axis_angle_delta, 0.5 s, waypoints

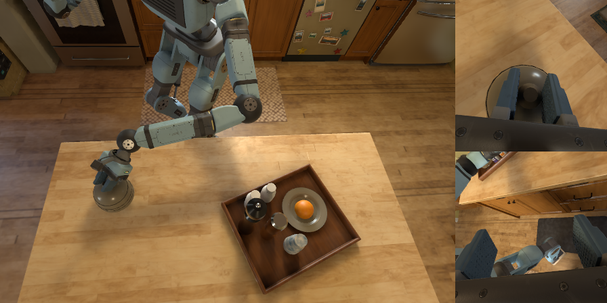R 403 -38 1361, 20 80 -57, 78 -48 -39, 94. L 772 397 1074, 82 2 -57, 2 -100 0, 29. Camera 772 866 1879, -40 -27 -88, -65 76 6

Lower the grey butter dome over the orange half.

right position: -0.1 0.0 0.0; rotation: 0.32 -0.94 -0.14 0.1
left position: -6.1 6.1 7.0; rotation: 0.00 -0.03 1.00 12.7; gripper: 0.0
